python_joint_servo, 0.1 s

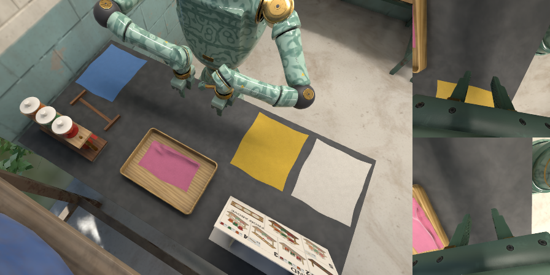R joints 102 10 -106 109 -116 88 -17, 364 7 154, 0 0 -100, -100 1 0, 39. L joints 59 46 -59 128 121 -136 33, 368 189 154, 0 0 -100, -100 0 0, 39. Torso joints 343. Base. Camera 829 392 1035, -33 -21 -92, -49 87 -2
right.servo_j([1.778, 0.183, -1.858, 1.908, -2.023, 1.528, -0.298])
right.gripper.move(0.039)
left.servo_j([1.026, 0.797, -1.036, 2.238, 2.109, -2.365, 0.578])
left.gripper.move(0.039)
torso.move(0.343)
base.move(0.000, 0.000, 0.000)

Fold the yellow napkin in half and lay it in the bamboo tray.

right.servo_j([1.778, 0.177, -1.858, 1.902, -2.022, 1.530, -0.298])
left.servo_j([1.020, 0.801, -1.030, 2.239, 2.106, -2.362, 0.570])
base.move(0.000, 0.012, 0.000)
